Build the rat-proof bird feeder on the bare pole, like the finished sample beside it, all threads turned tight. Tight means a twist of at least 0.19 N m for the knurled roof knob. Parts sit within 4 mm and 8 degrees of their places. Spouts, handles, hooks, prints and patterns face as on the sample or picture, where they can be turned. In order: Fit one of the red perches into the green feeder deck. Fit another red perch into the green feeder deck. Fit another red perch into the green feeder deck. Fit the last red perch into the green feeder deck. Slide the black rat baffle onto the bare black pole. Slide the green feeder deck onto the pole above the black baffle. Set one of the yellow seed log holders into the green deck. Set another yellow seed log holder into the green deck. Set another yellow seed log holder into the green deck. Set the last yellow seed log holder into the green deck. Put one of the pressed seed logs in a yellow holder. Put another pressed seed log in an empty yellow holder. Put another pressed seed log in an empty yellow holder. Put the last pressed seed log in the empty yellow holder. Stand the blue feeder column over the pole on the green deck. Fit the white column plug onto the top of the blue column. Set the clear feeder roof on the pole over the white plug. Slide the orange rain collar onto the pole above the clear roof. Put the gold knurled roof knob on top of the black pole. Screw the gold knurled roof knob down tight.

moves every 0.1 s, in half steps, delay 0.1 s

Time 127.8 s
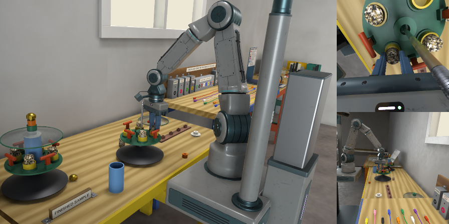C517 R492612544500600501435499576027e548492514

hold
hold
hold
R500494500
R499478502
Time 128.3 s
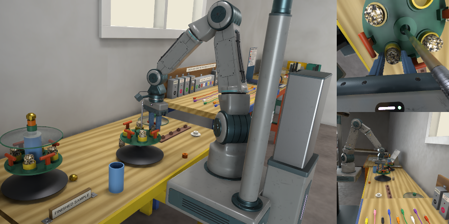C517 R492612544500600501435499576035e548492514

R498454506500502500500
R494424511500508500500
R484410522500518500507
R471426543500528500500
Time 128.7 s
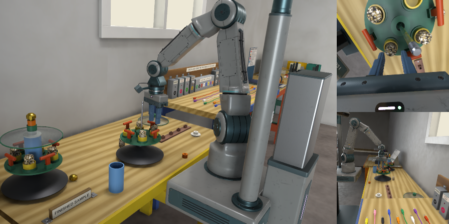C517 R491601546500600502438499578035e550490508

R458460564498540499500e489516551
R446502585498554499500
R439530594500566500500
R435550588500572500500
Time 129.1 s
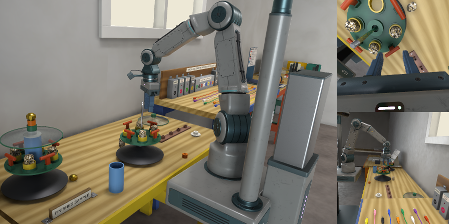C517 R482594559500600501464499593042e549492515

R433560575502574501500
R429570554502574501500
R425578528502570501500
R424582487501568503500
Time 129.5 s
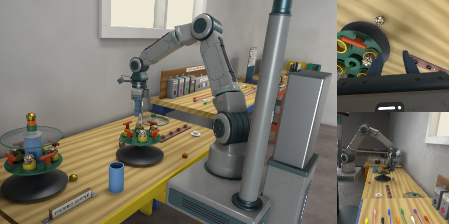C517 R471604572500600501508499600042e536503531

R431582460501562503500
R444578452502550501500
R460572461500534500500
R478554478500520500500
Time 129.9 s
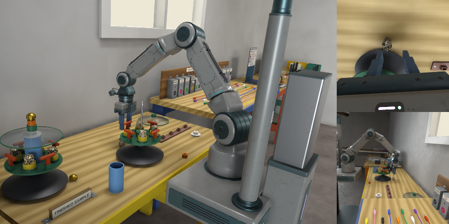C517 R456622566500600501551499586042e521511534

R492534491499510502500
R499516497
hold
R500500500
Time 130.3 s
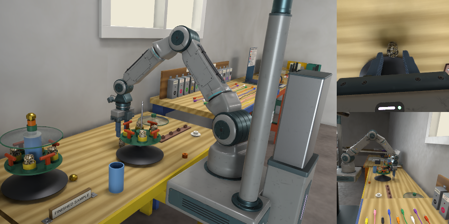C517 R454629564499600500556500583042e516515534

hold
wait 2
R503504499493500489500
R503508499485500476500
R500516500479500468500
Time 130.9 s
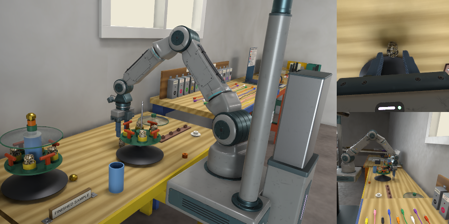C517 R454629564501600499556500583042e516516535

R503520499477500467500
R503522497480500470500
R503522497486500479500
R501518498494500487500
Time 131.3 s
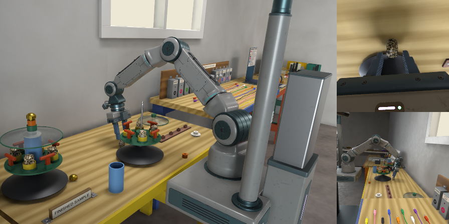C517 R455632564520597486556500583042e507528540

R500514500
R500510500
R500506500500500500482
hold
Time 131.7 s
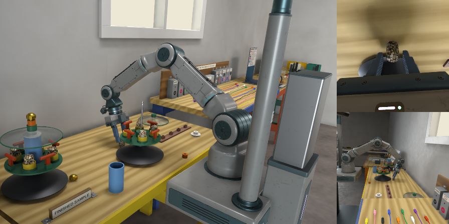C517 R455636564528594482556499583042e504532541

hold
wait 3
R497486503
R492466506e508492503
R482434509
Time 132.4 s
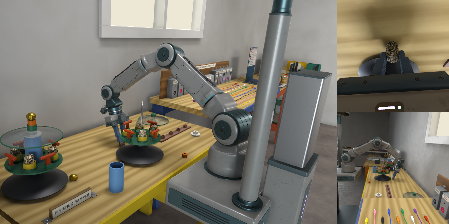C517 R455635564528594482556499583027e504532541

R478408510
R477386501
R484376486
R496380463
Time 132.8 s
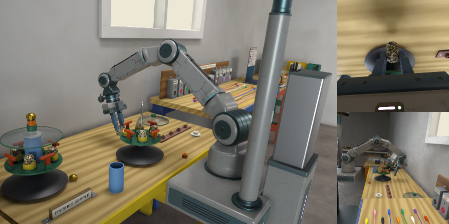C517 R451618565528594482556499583027e506527539

R509392442
R527416425
R540440416
R552476418
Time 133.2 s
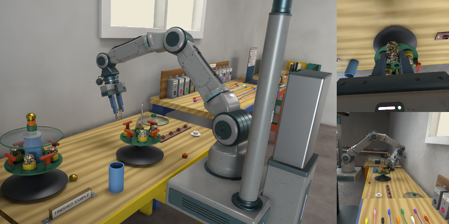C517 R452597555528594482556499583027e512515530

R554506425
R545536446
R531550464
R516548484
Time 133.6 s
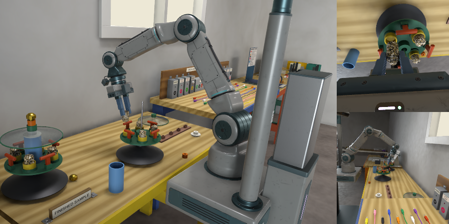C517 R462596540528594482556499583027e520504522

R506534494
R500516500
hold
hold
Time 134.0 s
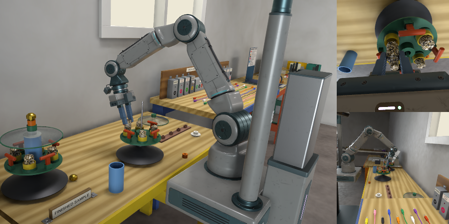C517 R464604538528594482556499583027e519505522

R500500500
hold
R500502500
R501504498
R501508498
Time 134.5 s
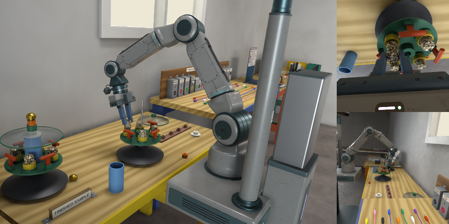C517 R464604538528594482556499583027e519505522

R500510500
R500512500
R500512500499500502500
R500512500
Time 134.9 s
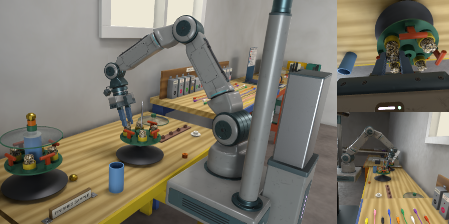C517 R464606538528594482556499583027e518506523

R502512501
R500512500e499508510
R500512500
R499512502
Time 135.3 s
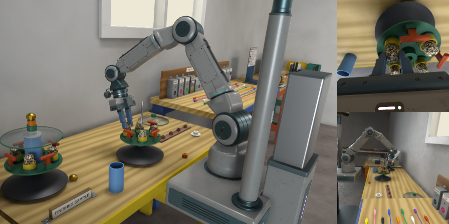C517 R464609538527594481556500583027e518507524

R500512500
hold
R500504500
hold
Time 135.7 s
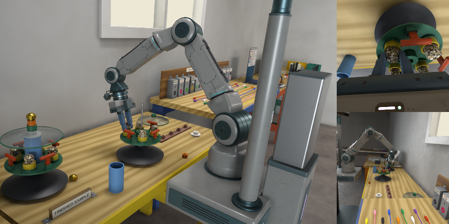C517 R464611538527594482556500583027e518508525

hold
R500500500500500500510
R500500500500500500508
hold
hold
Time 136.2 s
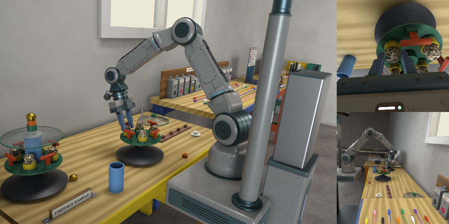C517 R464611538527594481556500583035e518508525

R500496500
R495482503
R490466505
R484448499501500503500
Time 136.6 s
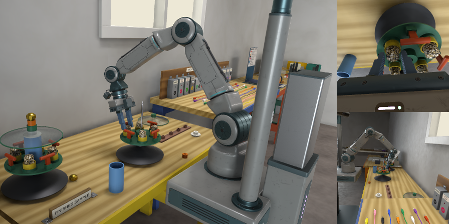C517 R463609538527594481556500583035e518507525

R483444482503500503531
R486454453504500506500
R492476423506500508500
R497502396507500511500
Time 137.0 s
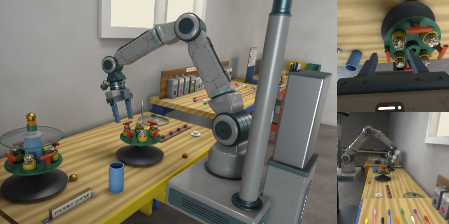C517 R460599533524596483556500583066e520504520

R502518380510500514500
R504528375511500516500
R506532375511500518500
R505532377511500518500
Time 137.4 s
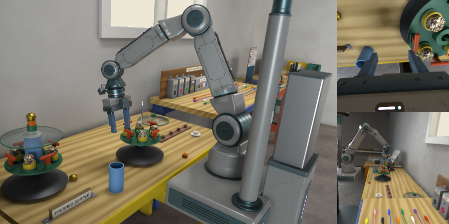C517 R460603509515598490556500583066e524497508

R507530378511500516500
R506528380510500516500
R507528389508500513500
R505534409505500510500
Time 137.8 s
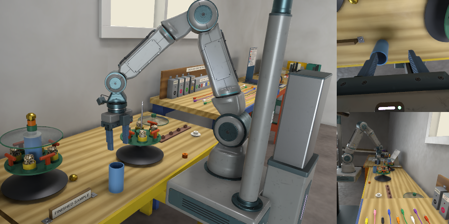C517 R462608488505600497556500583066e526494497

R505538434504500508500
R502536467
R502526488
R500514500
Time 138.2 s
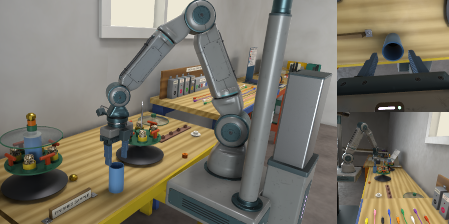C517 R463616473499600500556500583066e523495491

hold
hold
hold
R500512500
R500524500
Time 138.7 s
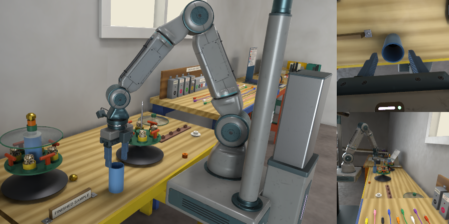C517 R463617473499600500557501583066e521495492

R500530500
R500524500
R500516500
R500510500
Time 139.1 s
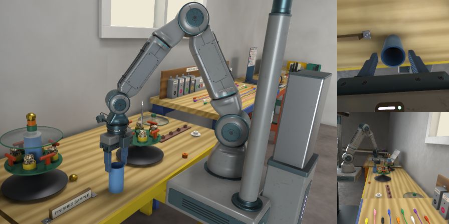C517 R462622473499600500557501582066e517497492

hold
hold
R500500500500500500480
hold
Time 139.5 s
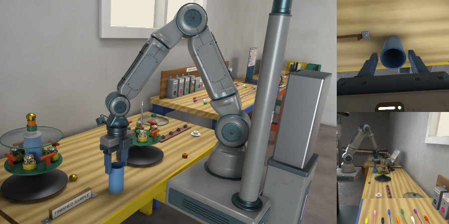C517 R462623473499600500556501583066e516498492

hold
hold
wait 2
R500484500
R499462502
